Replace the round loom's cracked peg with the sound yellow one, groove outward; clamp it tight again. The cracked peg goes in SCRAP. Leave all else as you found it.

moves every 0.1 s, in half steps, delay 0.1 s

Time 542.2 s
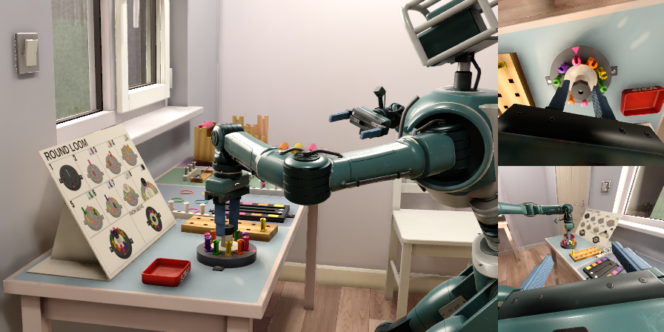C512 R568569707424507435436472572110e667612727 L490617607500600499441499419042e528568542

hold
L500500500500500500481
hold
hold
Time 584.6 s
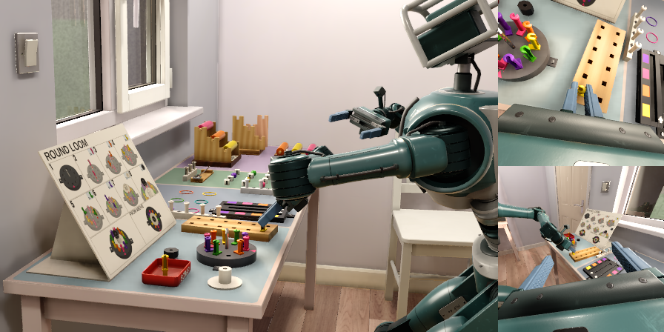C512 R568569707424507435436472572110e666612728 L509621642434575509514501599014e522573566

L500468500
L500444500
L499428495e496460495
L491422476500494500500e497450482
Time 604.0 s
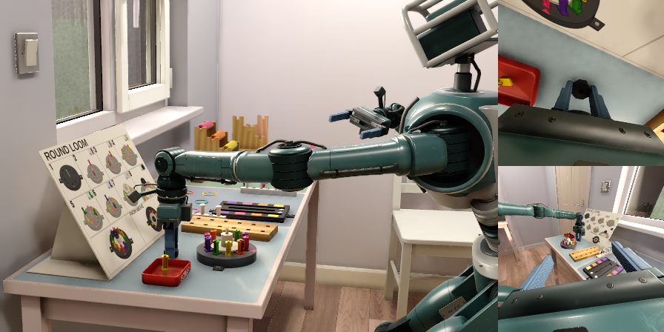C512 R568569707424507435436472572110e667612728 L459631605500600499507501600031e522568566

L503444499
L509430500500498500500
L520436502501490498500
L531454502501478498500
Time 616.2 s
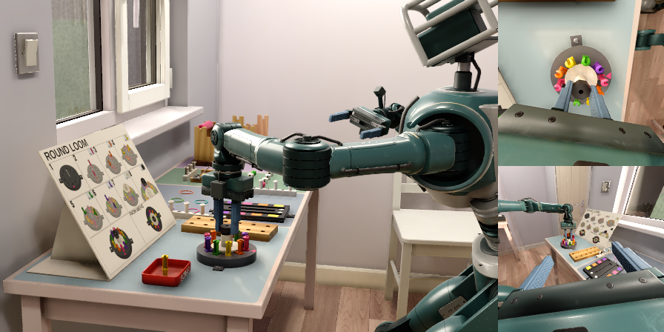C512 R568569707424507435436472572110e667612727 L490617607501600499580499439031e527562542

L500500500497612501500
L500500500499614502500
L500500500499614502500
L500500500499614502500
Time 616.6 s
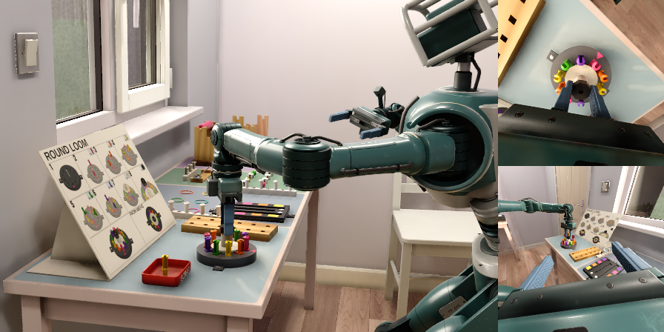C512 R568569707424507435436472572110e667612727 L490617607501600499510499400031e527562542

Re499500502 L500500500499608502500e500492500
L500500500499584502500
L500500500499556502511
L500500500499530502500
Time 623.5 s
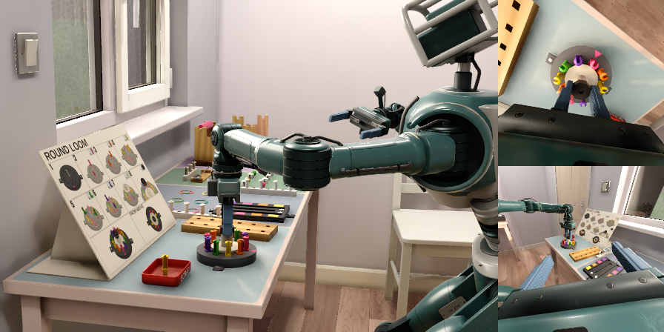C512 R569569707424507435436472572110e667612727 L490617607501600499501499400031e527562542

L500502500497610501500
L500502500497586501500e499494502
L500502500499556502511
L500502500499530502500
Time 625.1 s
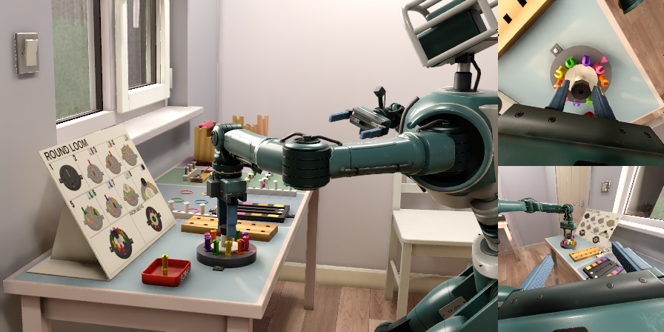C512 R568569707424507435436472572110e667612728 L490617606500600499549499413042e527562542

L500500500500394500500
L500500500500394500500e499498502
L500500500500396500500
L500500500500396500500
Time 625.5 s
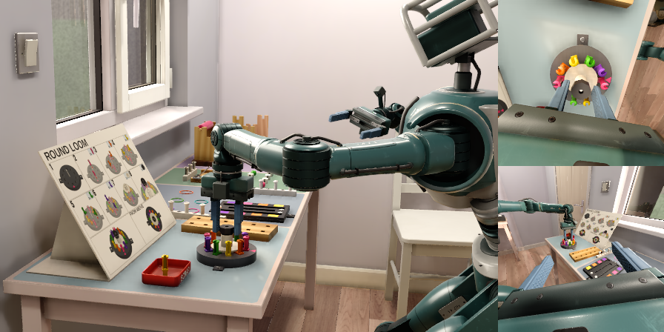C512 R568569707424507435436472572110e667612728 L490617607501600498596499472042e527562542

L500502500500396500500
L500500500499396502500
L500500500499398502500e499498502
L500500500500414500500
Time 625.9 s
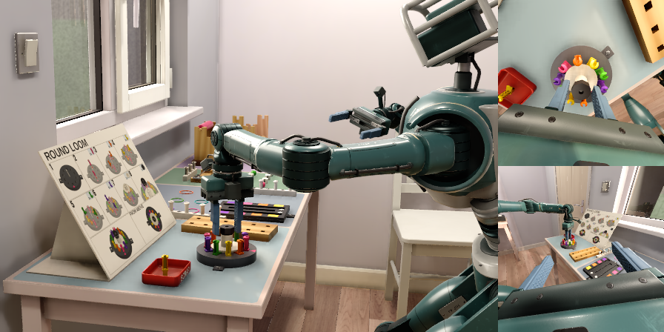C512 R568569707424507435436472572110e667612727 L490617607500600498589500546042e527563542

L500500500502436501500
L500500500500466500500
L500500500500488500500
L500500500500498500500
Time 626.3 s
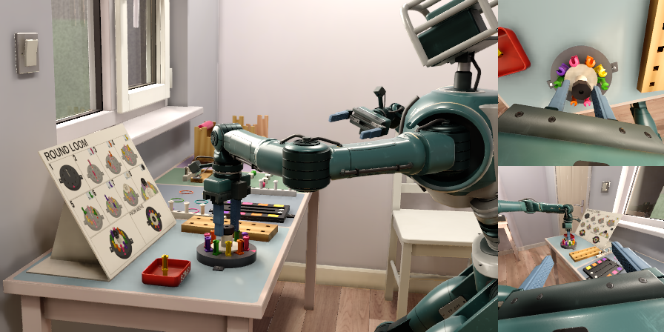C512 R568569707424507435436472572110e667612727 L490617607501600498564501577042e527562542

L500500500500500500481
hold
hold
hold
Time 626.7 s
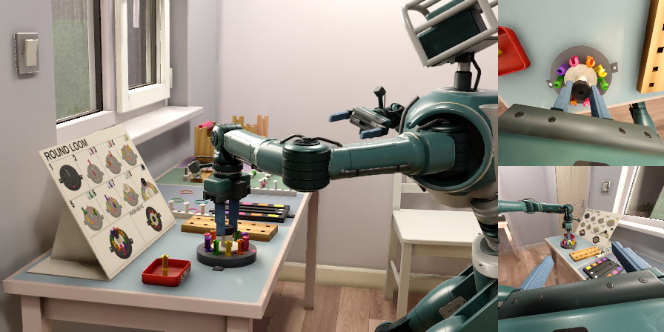C512 R568569707424507435436472572110e667612727 L490617607501600498564501577032e527562542

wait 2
L500500500500526500500
L500500500500552500500
L500500500500570500500
L500500500500574500500
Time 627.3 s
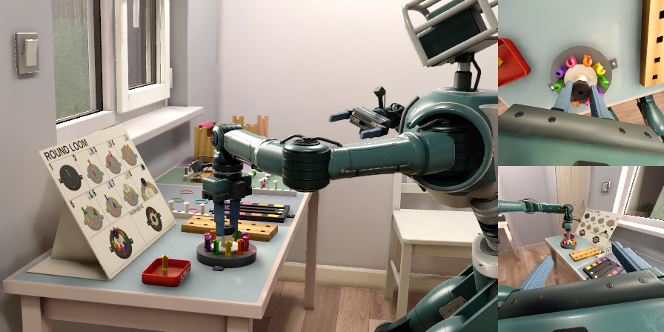C512 R568569707424507435436472572110e667612727 L490617607501600498576501564031e527563542

L500500500500578500500
L500500500500576500500
L500500500500560500500
L500500500500542500500
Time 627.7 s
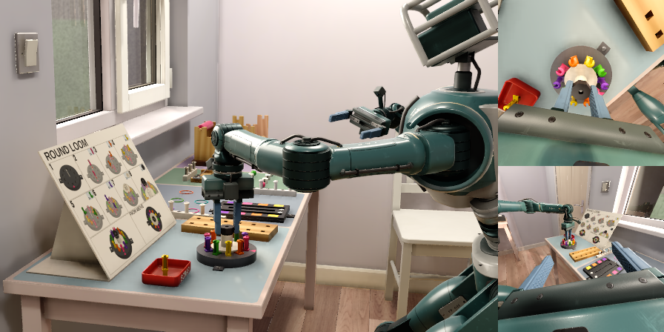C512 R569569707424507435436472572110e667612727 L490617607500600499599500517031e527563542

L500500500500500500500
hold
hold
hold
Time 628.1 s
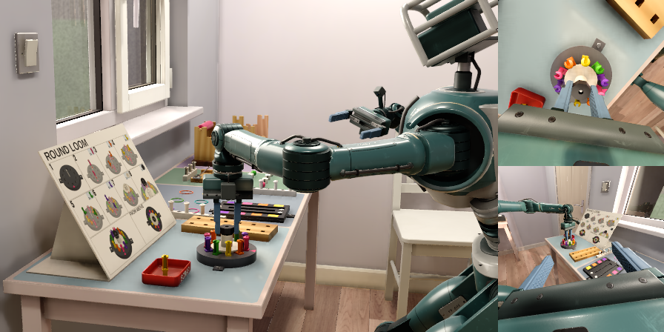C512 R568569707424507435436472572110e667612727 L490617607500600499600500506031e527563542

hold
L500500500500500500500
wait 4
L500500500500500500518
hold
hold
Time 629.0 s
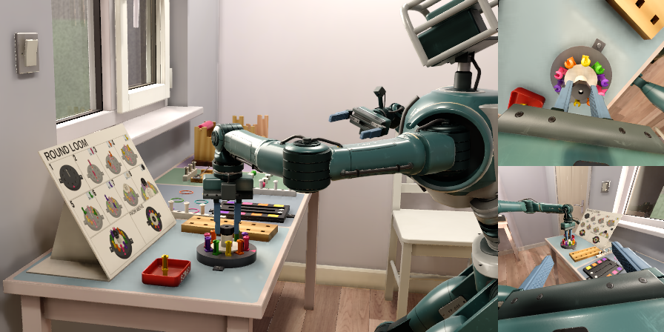C512 R569569707424507435436472572110e667612727 L490617607500600499600500507035e527563542

hold
L500492500
L500478500498498499500
L503460499500496500531
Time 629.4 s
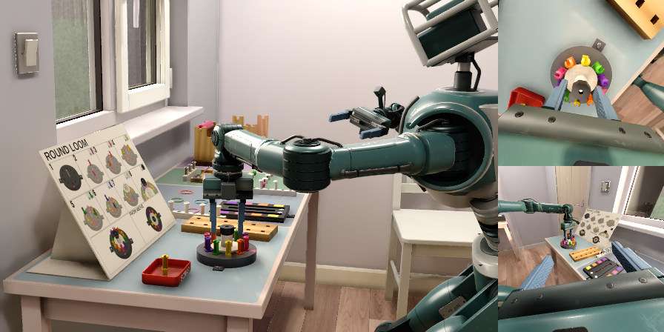C512 R568569707424507435436472572110e667612727 L490617607500600499600500507049e527563542

L511444497
L517444494503494506500
L519458495510486519500
L522472494515480527500
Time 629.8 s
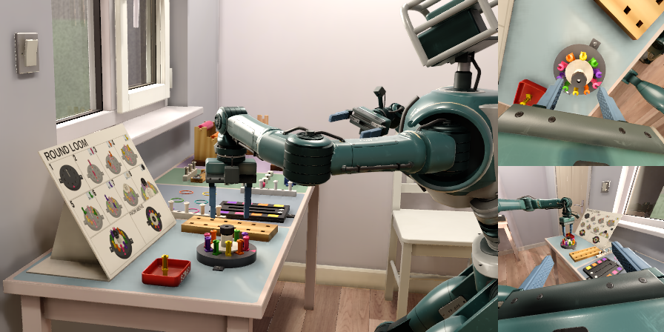C512 R568569707424507435436472572110e667612727 L492606606498600500599502510069e528559540

L527478493515480530500
L532478493515480530500
L533476491516478528500
L533476491515478527500
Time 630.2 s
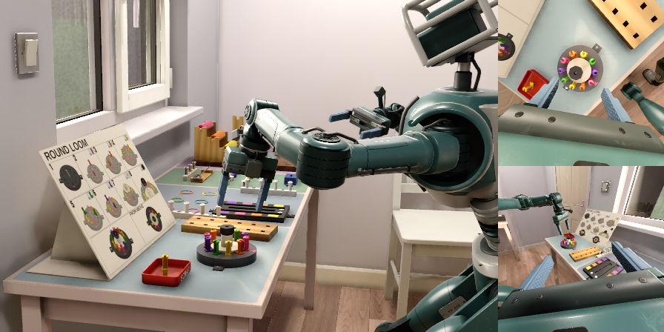C512 R568569707424507435436472572110e667612727 L497601605476597509594521525080e534558529

L533476491515480527500
L530478492513482526500
L527482490512484523500
L520486493509486517500
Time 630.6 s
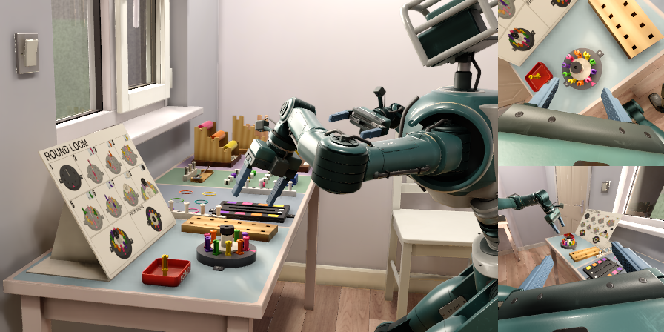C512 R569569707424507435436472572110e667612727 L504596603456588514584535542080e540558521

L515490495507490511500
L506494497503494506500
hold
hold
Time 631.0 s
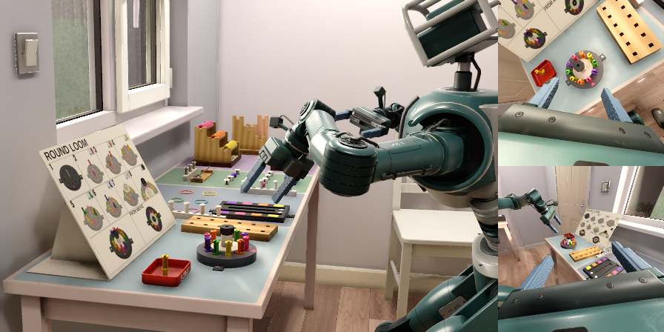C512 R569569707424507435436472572110e667612727 L507593601446583515576541550080e542558519

hold
hold
hold
hold
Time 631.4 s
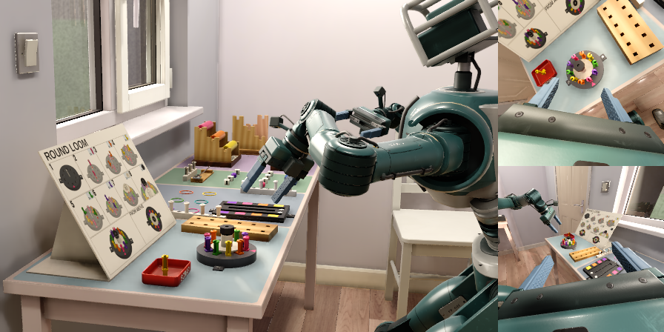C512 R568569707424507435436472572110e667612727 L507593601446583515576541550080e542558519

hold
hold
hold
hold
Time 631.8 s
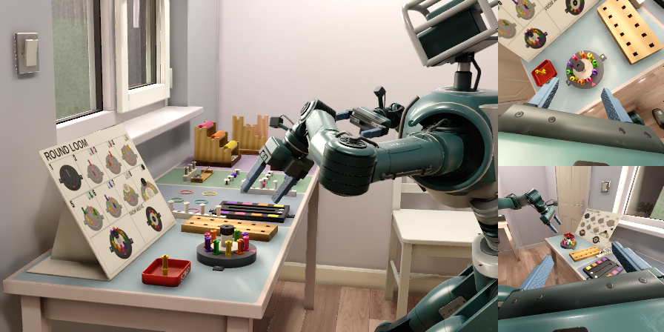C512 R568569707424507435436472572110e667612727 L507593601446583515576541550080e542558519

done
